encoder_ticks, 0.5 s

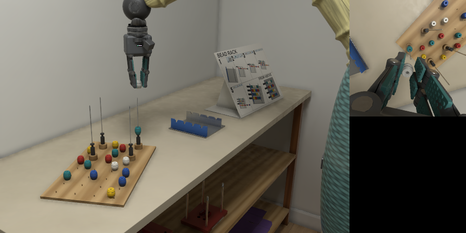R joints 145 6 24 87 -20 -63 69, 798 -71 244, 0 1 -100, 68 74 0, 20. Torso joints 558. Base. Camera 97 914 541, 47 -82 -33, -87 -50 1
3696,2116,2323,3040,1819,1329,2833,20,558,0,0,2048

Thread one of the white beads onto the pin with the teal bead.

3673,2103,2316,3057,1819,1373,2839,0,558,0,0,2048
